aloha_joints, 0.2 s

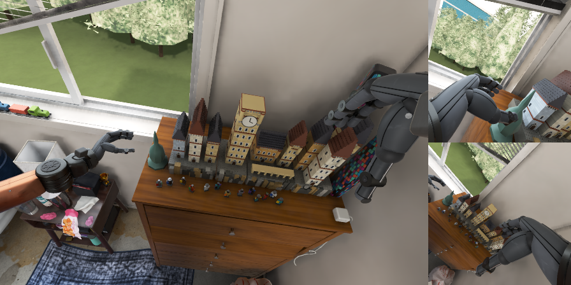R joints 12 -22 12 96 -13 68 -5, 328 -278 542, 0 0 -100, 100 0 0, 81, tips 13 -10 103, 18 89 104, 3 90 105, -11 90 102. L joints 65 91 69 104 -11 -13 -15, 600 114 138, 36 -91 -19, -93 -36 0, 56, tips 13 -5 105, 17 -74 105, 4 -73 105, -10 -74 102. Torso joints 539. Camera 173 -123 701, 65 -5 -76, 9 -99 14
[1.131, 1.583, 1.205, 1.811, -0.194, -0.220, -0.266, 0.69, 0.013, -0.005, 0.105, 0.017, -0.074, 0.105, 0.004, -0.073, 0.105, -0.010, -0.074, 0.102, 0.206, -0.386, 0.208, 1.676, -0.225, 1.186, -0.090, 1.00, 0.013, -0.010, 0.103, 0.018, 0.089, 0.104, 0.003, 0.090, 0.105, -0.011, 0.090, 0.102, 0.539]

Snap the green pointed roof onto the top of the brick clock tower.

[1.139, 1.634, 1.221, 1.786, -0.218, -0.198, -0.270, 0.70, 0.013, -0.005, 0.105, 0.017, -0.074, 0.105, 0.003, -0.073, 0.105, -0.010, -0.074, 0.102, 0.206, -0.386, 0.209, 1.677, -0.226, 1.185, -0.089, 1.00, 0.013, -0.010, 0.103, 0.018, 0.089, 0.104, 0.003, 0.090, 0.105, -0.011, 0.090, 0.102, 0.539]
